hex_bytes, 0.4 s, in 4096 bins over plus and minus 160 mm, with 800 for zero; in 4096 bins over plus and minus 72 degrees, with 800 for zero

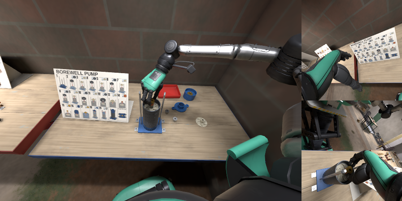R 17 336 326, -7 100 2, -67 -4 -74, 28, tips 14 25 124, 24 67 125, 7 69 125, -10 42 59, -22 40 54. L -361 97 185, 0 100 0, 34 0 -94, 96, tips 15 12 123, 21 -106 124, 4 -106 125, -13 -107 122, -28 -104 102. Base. Head -20 40. Camera 1307, 3 72 69, 100 -4 0

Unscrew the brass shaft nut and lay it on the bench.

80180E80D85E7D9C97B5C8008008008008008007F37FF8018017F38317FB7F9830800800800800800800000800800800800800800800800800800800800800800800800800800800800
